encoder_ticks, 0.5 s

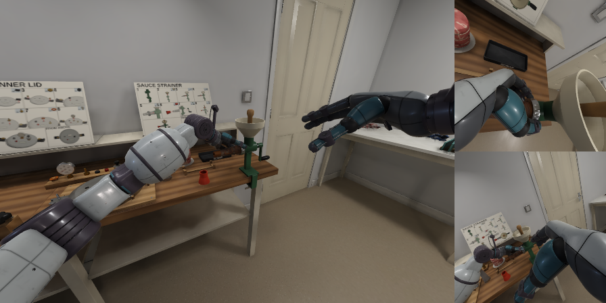R joints 76 58 3 140 67 -81 91, 606 -232 1169, 40 73 -55, 91 -38 16, 119, tips 21 -13 152, 30 130 154, 6 130 155. L joints 108 21 -55 82 63 -65 108, 944 -107 993, 7 -90 -42, -80 -30 52, 50, tips 24 -20 153, 31 -91 154, 6 -90 155. Torso joints 280. Base. Head -4 23. Camera 270 -6 1265, 92 -6 -39, -7 -100 0
2914,2713,2084,3640,2810,1125,3088,119,21,-13,152,30,130,154,6,130,155,3276,2291,1423,2982,2763,1309,3273,50,24,-20,153,31,-91,154,6,-90,155,280,0,0,2048,2005,2311

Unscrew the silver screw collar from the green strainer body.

2912,2713,2086,3640,2811,1126,3088,119,21,-13,152,30,130,154,6,130,155,3296,2215,1501,2761,3038,1130,3305,35,24,-51,147,30,-70,149,7,-79,151,280,0,0,2048,2006,2311
